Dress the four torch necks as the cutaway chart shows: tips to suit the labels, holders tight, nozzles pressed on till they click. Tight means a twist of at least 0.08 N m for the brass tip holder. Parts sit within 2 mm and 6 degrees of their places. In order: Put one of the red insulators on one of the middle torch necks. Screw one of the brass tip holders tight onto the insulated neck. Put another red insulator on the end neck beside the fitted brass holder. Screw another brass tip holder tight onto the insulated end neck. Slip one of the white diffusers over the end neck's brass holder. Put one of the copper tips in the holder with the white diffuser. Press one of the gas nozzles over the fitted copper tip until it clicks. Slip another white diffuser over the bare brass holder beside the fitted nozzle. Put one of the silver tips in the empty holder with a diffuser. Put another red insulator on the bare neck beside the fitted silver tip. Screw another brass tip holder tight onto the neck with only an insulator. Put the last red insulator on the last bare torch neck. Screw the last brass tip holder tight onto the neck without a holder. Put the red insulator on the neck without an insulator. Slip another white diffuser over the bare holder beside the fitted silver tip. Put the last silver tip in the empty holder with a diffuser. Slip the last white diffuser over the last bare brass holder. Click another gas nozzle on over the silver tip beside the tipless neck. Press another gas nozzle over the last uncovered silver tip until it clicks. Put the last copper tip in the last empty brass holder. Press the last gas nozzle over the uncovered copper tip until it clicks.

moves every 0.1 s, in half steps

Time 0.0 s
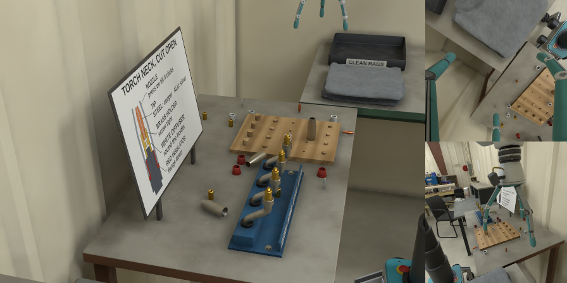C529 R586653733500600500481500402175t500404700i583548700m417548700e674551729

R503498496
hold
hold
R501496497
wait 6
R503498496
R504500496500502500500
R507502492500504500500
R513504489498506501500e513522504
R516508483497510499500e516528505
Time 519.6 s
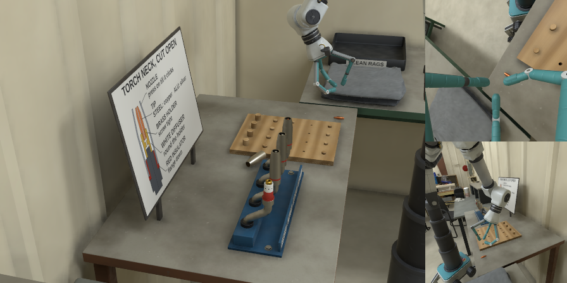C529 R597698682548587487417550523026t500481666i518510667m483510667e613557697

Rt500500501i500500501m500500501
Rt500498501i500500501m499501501
Rt500498501
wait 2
R504504498517528507500
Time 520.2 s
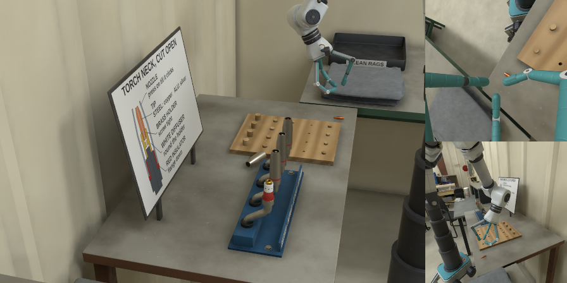C529 R597698682548587487417550523027t500480667i517510667m483510667e613557697

R506512499534558514500
R510516497546584520500
R512518496549596522500e533470495
R512518496546600524500e538476495
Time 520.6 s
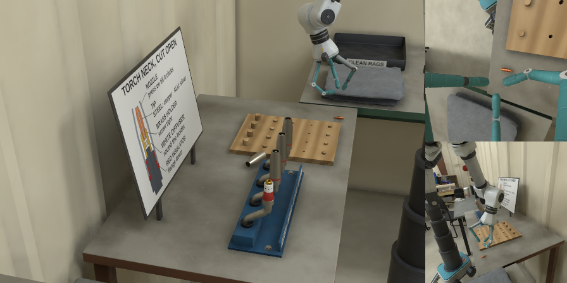C529 R598701682535593491432532566027t500480667i517510667m483510667e617553696

R511520495540604527500e545482495
R511522495537606529500e556492496
R511522495531608531500e574506496
R511522495525608532500e600522495
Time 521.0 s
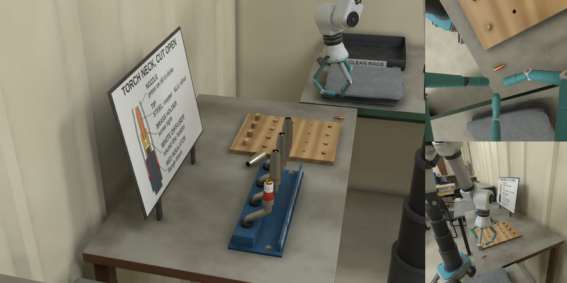C529 R598705683516599496477508597027t500480667i517510667m483510667e625551695

R511522495521604532500
R510528493513584527500
R507530492508560521500
R504524494504534512500
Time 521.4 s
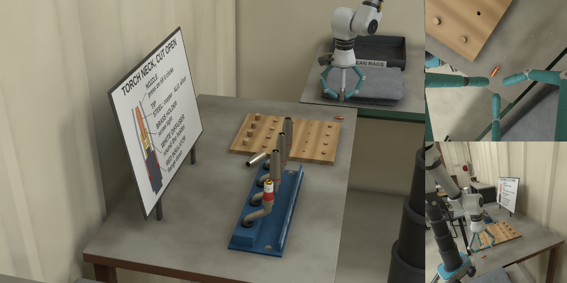C529 R598710682501600500520500598027t500480667i517510667m483510667e642557694

hold
R501506497
hold
hold
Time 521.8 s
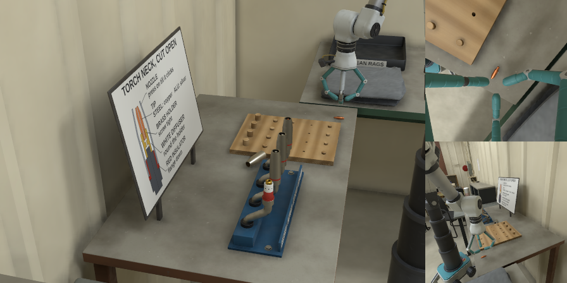C529 R598711682500600500524500597027t500480667i517510667m483510667e645560693

hold
R499514498
R499530498
R499546498
R497550499502502499500e454538516
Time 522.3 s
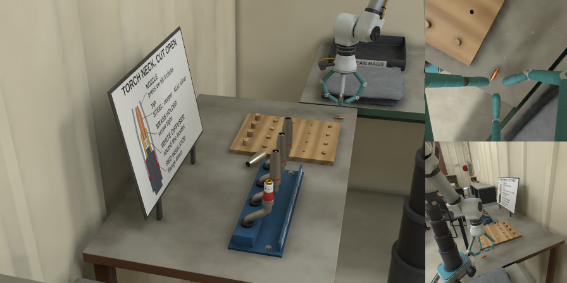C529 R598715682500600500524500597027t500480667i517510667m483510667e644563694

R498552501e406520522
R499550498e377510523
R500538496e393502518
R503522492
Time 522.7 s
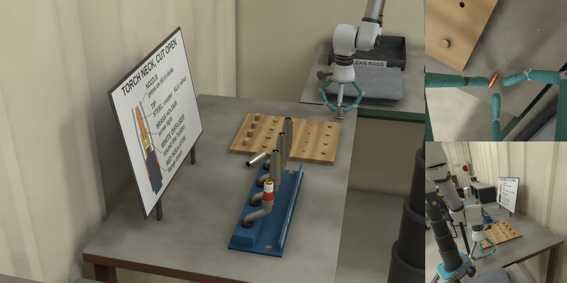C529 R598722683500600501525499597027t500480667i517510667m483510667e630566697

R503508492498500501500
R502500495
hold
hold
hold
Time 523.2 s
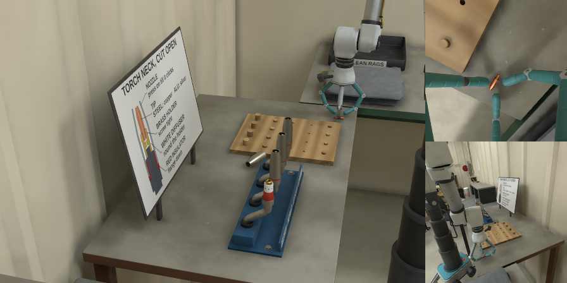C529 R598724682500600500525500597027t500480667i517510667m483510667e627566697

hold
R502500499
R499504498
R499506498e477506503
Re479506502
R499500498499500498500
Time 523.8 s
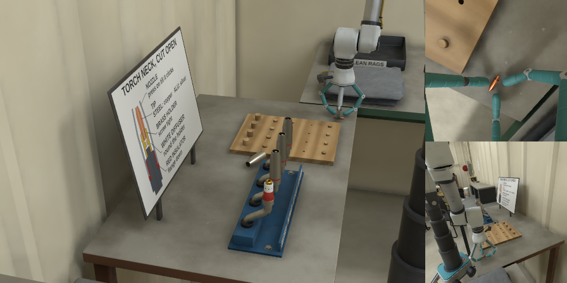C529 R598725683500600500525500597027t500480667i517510667m483510667e626567698

R499498498
hold
R501498497
hold
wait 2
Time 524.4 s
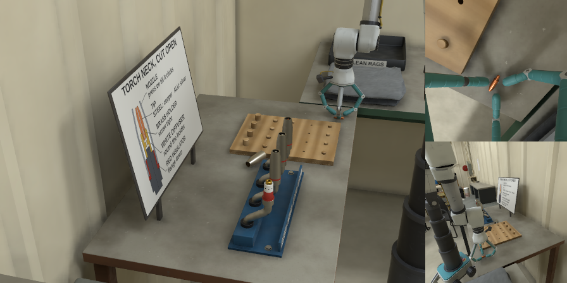C529 R598725683501600500525500597027t500480667i517510667m483510667e625566698

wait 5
R501496497e500502500
Re504502498
Re507504496
Re506504495
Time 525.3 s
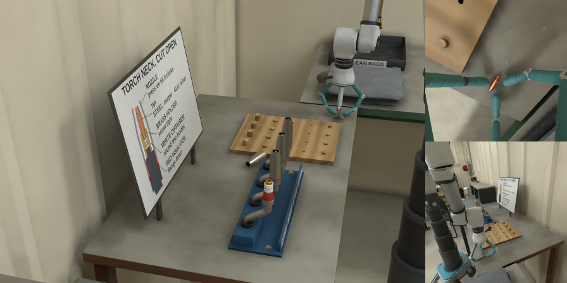C529 R598725682501600500525500597027t500480667i517510667m483510667e626566697

Re505504493
R499498498e503504492
Re501504493
Re499504494
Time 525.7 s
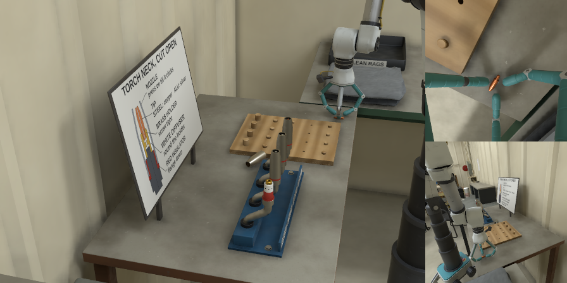C529 R598725683501600500525500597027t500480667i517510667m483510667e628567696

R499500498
hold
hold
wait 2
R503500496501498502500
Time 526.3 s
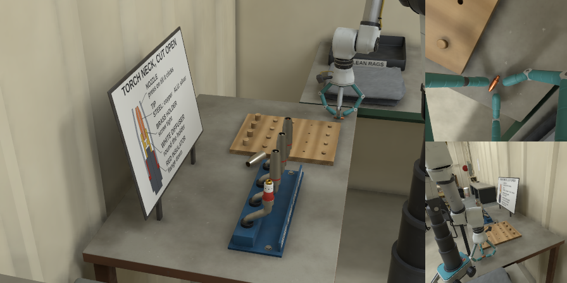C529 R598725683501600500525500597027t500480667i517510667m483510667e628567696

R504502496
R505506497e512514501
R503508496e510516502
R501508497e505516502
